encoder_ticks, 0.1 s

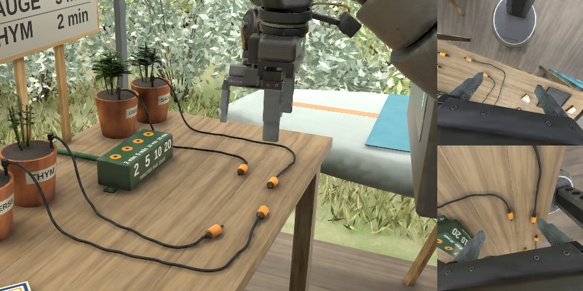R joints 88 71 -96 106 -70 13 40, 445 -415 112, 2 34 -94, -100 6 0, 110. L joints 126 3 -94 130 -64 25 -138, 316 21 285, 0 0 -100, 0 100 0, 110. Torso joints 757. Camera 203 788 562, 23 -89 -39, -97 -26 2
3051,2852,955,3252,1250,2197,2500,110,3481,2077,979,3529,1324,2337,483,110,757

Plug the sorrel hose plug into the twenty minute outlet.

3027,2840,950,3248,1274,2182,2497,70,3481,2077,978,3529,1324,2337,482,110,757
